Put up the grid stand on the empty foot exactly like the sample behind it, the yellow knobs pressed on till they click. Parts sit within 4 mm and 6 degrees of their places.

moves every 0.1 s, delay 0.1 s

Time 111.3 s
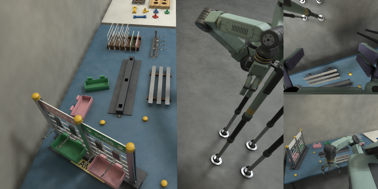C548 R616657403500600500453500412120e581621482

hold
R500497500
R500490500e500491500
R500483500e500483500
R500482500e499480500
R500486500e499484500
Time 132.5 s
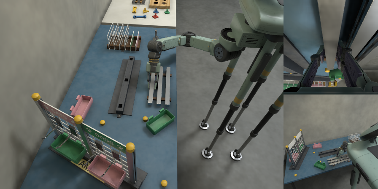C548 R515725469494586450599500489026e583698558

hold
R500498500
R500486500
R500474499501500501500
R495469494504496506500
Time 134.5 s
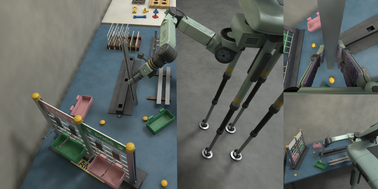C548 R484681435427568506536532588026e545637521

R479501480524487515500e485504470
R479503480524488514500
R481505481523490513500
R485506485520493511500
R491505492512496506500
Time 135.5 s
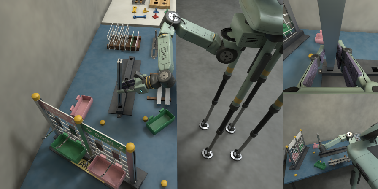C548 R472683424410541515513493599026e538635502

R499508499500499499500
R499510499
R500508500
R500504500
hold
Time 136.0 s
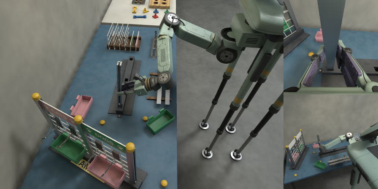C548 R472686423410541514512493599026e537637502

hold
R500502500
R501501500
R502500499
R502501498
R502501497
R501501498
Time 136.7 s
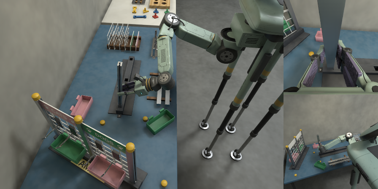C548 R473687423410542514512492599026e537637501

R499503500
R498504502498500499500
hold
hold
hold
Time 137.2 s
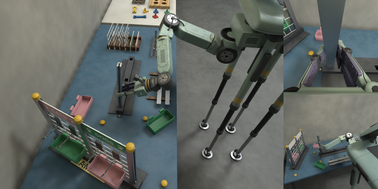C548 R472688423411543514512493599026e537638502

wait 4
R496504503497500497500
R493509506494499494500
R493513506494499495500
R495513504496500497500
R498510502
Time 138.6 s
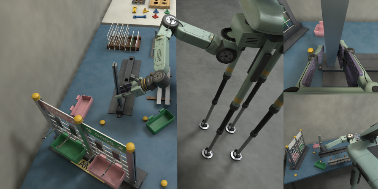C548 R469694426414550510511500599038e537643507

R512493499
R523487499499500500500
R528487502495502498500e505491506
R527491507490504495500e506496515
R528497515481508490500e508507528
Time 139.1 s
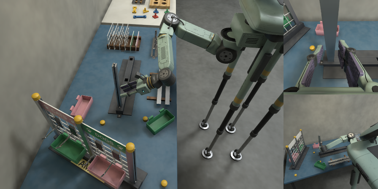C548 R478690426415551509512503599038e538640508

R532501523474512486500
R533503528471516484500
R532503527472517483500
R532504528473518482500
R531505528474519482500
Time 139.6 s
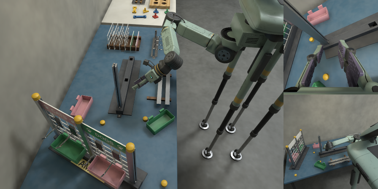C548 R494690437430572499538539584038e545649528

R530508528475519481500
R529511528476519479500
R527516526477518478500
R525520524478518478500
R524523523479518477500
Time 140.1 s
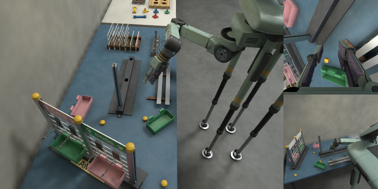C548 R510695452455588481576548543038e558669547

R524523522480518477500
R524525522481518476500
R523525522483517475500
R521524519486514477500
R516521515490511482500
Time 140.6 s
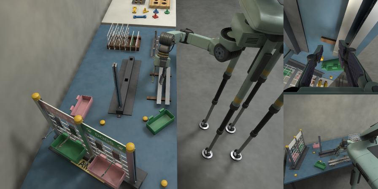C548 R523708464484589458598518500038e578693557

R510513508495506489500
R503505503
R500501500
hold
hold
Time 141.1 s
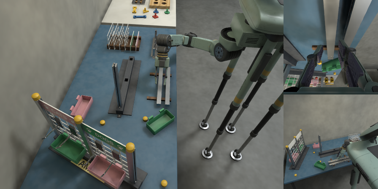C548 R528713467494587450599500489038e586700558

hold
hold
R499500501
hold
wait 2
R501511500
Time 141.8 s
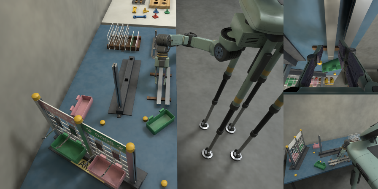C548 R528713468494587451599500489038e586700558

R501522500
R501525499
R500522500500501500500
R500515500
R500507500500500500462
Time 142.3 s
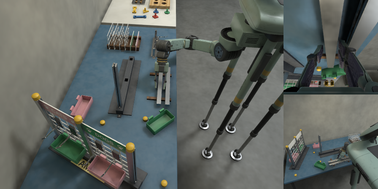C548 R528724468494587450599500488038e590705557

R500502500
hold
hold
hold
hold
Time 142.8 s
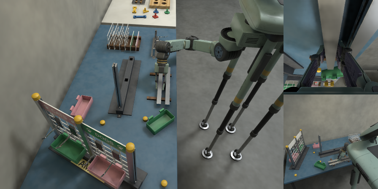C548 R528725468494587450599500489026e591706557

R500498500
R500486500
R499473500501500501500
R493468501505496506500e481479502
R486468501508491513500e477473501
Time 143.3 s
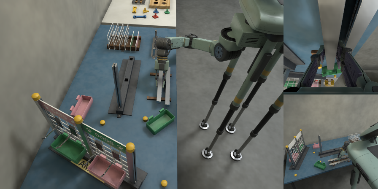C548 R527717468493587452599502489026e588702558

R480468501512488518500e474466500
R476467501515486521500
R475467501517485521500
R475468502518485520500
R474467503519484519500
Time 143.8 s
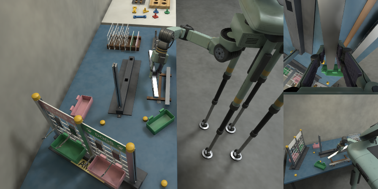C548 R514698469470592474590536523026e572679557

R474467503519485518500
R475469505520485518500
R476472506521484519500
R477480507520484518500
R476488507520484517500
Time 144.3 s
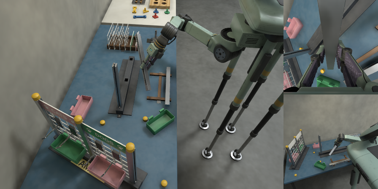C548 R502684471447585494566546559026e567663554

R477494507520484517500
R477497506521484517500
R477499506523485516500
R477500506524486515500
R477501506524487515500
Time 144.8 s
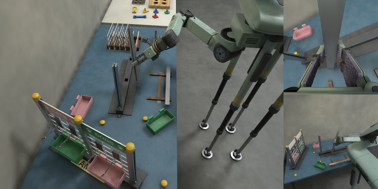C548 R488681475423563507530526592026e568653554

R478502506524488514500
R480504505524490513500
R483506504521493511500
R491505502511496506500
R497502501504499502500
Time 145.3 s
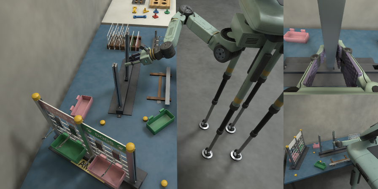C548 R479683477410542514513494599026e568649552

hold
hold
R500504501
R499508501e499502500
R499510501e499502500
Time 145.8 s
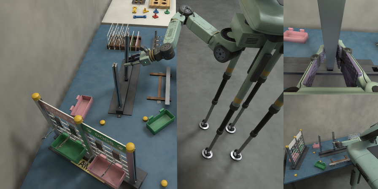C548 R479684477410542514512493599026e567649552

R500508500
R501505500
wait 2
R500502500
R501500499
R501500498
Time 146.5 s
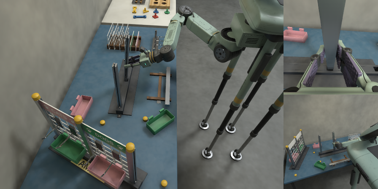C548 R478687477410541515513492599026e567650552

R502500497
R502500498
R501501499
R499503501
R498505502499499498500
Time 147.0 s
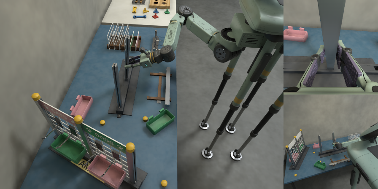C548 R479687477410541515513492599026e566650552

hold
R500500501499500500500
hold
hold
R496504503497500497500
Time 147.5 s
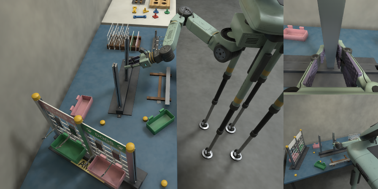C548 R479688477411543514512494599026e567651552

R492509507495500494500
R493513507495500495500
R496513504497500497500
R498510502
R499505501500500499512
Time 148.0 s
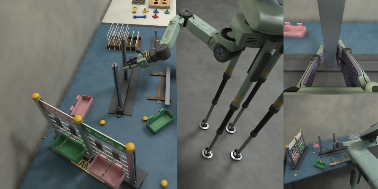C548 R476694480414550510512499599026e568654554

hold
R500501500500500500500
R500500500
hold
hold
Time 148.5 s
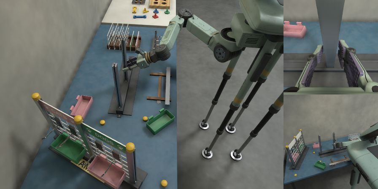C548 R476694480414550510512499599038e568655554

R502499500
R512493499e505492502
R524487497499500499500e509489504
R531486496493503496500e511494507
R533491495485506492500e512502509
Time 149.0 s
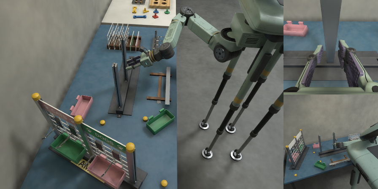C548 R483691479415551510512501599038e571652555

R533496495479509487500
R533499494476512484500
R532501494474514482500
R531502494474515481500
R530504494476516481500
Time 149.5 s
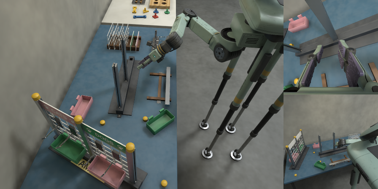C548 R500689476432573499536534587038e575657559

R529507494477517481500
R530512494477518480500
R530517493477518480500
R530521492477519480500
R530522492478519480500
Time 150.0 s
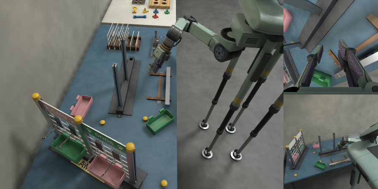C548 R516695473457588482573546551038e578669561

R531522493480519479500
R531522492481519477500
R531522492482519476500
R531522493484519476500
R528522494487517478500
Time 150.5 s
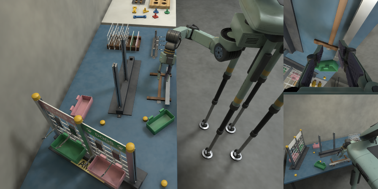C548 R533707468483590460598521506038e587686563

R522519494490513482500
R512512496494507489500
hold
hold
hold
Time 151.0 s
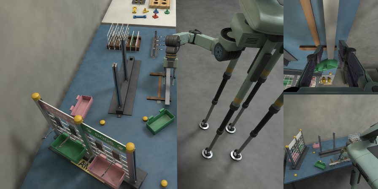C548 R540714466494586450599500488038e594696563

R500511501
R500521501
R500525500
R500522500
R501515500
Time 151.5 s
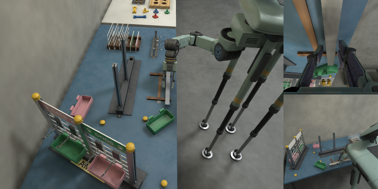C548 R540722466495586450599500489038e597700562

R500507501500501500462
R500502500
hold
hold
R500500500
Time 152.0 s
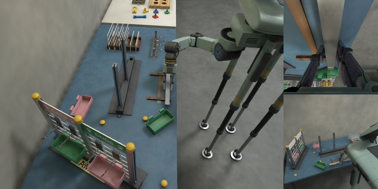C548 R540725466494586450599500488026e599702562

hold
hold
hold
R500498500
R500488500
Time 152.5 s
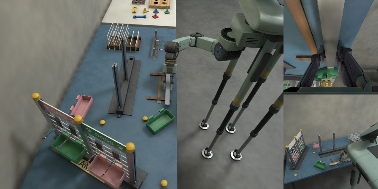C548 R540725466494586450599500488026e599702562

R499476501501499501500
R495473504503497503500
R490474509505495506500
R481473517509491511500
R474471524513487516500
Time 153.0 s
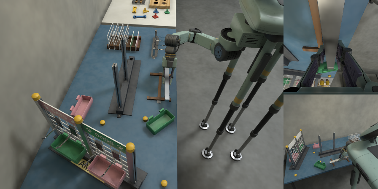C548 R536711471490590457599510496026e593691564

R471470527516485518500e487468503
R469469529517484518500
R469469529518484517500
R470470529519484517500
R471470529519484517500
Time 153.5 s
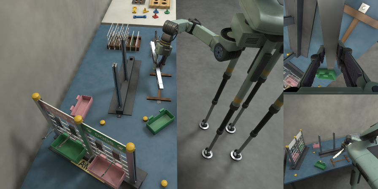C548 R520695486470593480588535533026e587673565

R472471531519485516500
R474475531519485517500
R476479530518485517500
R477485531518485518500
R477490532518484518500
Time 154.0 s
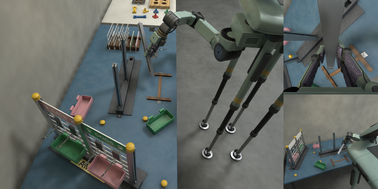C548 R507683501448585498564540565026e591665567

R478495530519485517500
R478497530519485516500
R478500530520486516500
R478501530521487516500
R477502529522487515500
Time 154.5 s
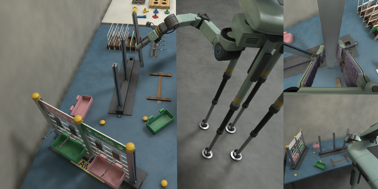C548 R495681517424565509532525591026e603670570

R478502529523488514500
R480505526521490513500
R484507521517493511500
R491506511510496506500
hold
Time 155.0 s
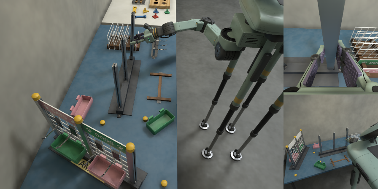C548 R485683531411542514513494599026e613678571

R500500500
hold
R500501500
R500504500
R500507500
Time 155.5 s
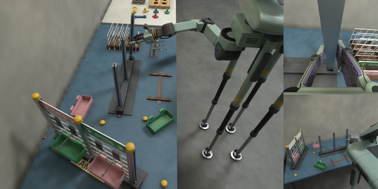C548 R485684531410542514512493599026e614678571

R500508500
R500508500e502503500
hold
hold
R500504500
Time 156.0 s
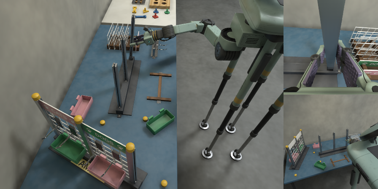C548 R485686531410541514512493599026e614680571

hold
R500503500
R500502499500500499500
R500500499
R501500498
R502500497
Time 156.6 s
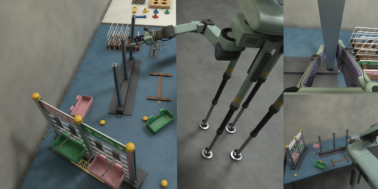C548 R485686531410541514512493599026e615681571

hold
R501501499
R499503500499500499500
R498504502
hold
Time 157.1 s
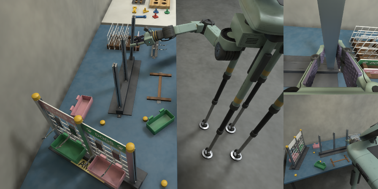C548 R485687531410542514512493599026e614681571

R500501501499500500500
hold
hold
R496504503497500497500
R492508507495500494500
